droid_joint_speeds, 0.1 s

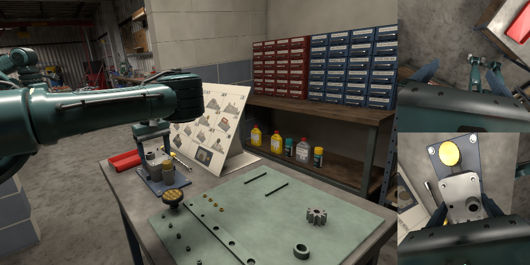R joints 87 26 -94 91 -93 85 -3, 478 -85 64, -1 0 -100, -93 38 1, 76. L joints 98 77 -77 125 104 -106 50, 337 319 214, 0 0 -100, 0 -100 0, 110. Torso joints 409. Base. Camera 11 -631 376, 75 57 -33, 58 -81 -10

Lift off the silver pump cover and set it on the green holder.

[0.03, 0.01, 0.02, 0.02, 0.03, 0.03, 0.01, 0.40, 0.00, 0.00, 0.00, 0.01, 0.00, 0.00, 0.00, 0.00, 0.000, 0.000, 0.000, 0.00]
